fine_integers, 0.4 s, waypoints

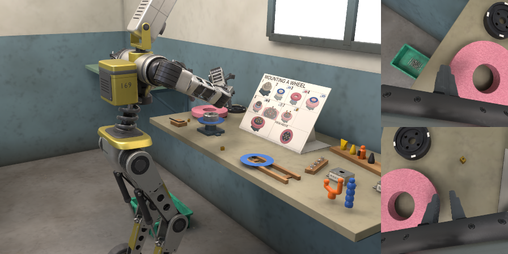R 572 92 87, 47 17 -87, 34 -94 0, 21. L 491 314 85, 47 17 -87, 34 -94 0, 0. Base. Camera -677 -1562 619, 50 81 -30, 85 -52 0
57182,9186,8681,-29043,-5048,-7792,2108,49130,31400,8501,-29034,-5138,-7798,0,0,0,0

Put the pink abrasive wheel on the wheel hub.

57716,9654,5736,-29027,-5121,-7785,0,49626,31814,5217,-29048,-5138,-7815,0,4,2,-4
